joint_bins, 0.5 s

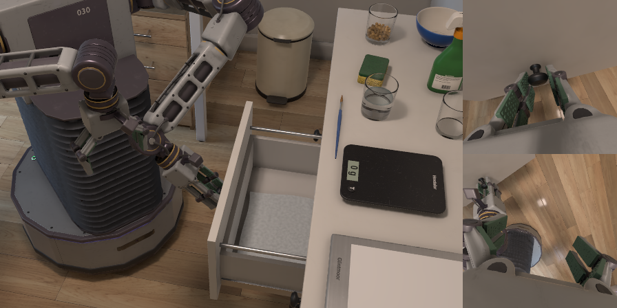R joints 116 32 -96 88 -69 98 -124, 577 -106 889, 0 0 -100, 0 -100 0, 112. L joints 106 18 -121 101 63 -90 131, 615 119 654, 50 50 -70, 71 -71 0, 33. Torso joints 49. Camera 1404 -364 1739, -58 39 -71, 56 83 0

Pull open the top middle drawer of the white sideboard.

128 128 128 128 128 128 128 255 124 108 138 138 138 109 151 0 128
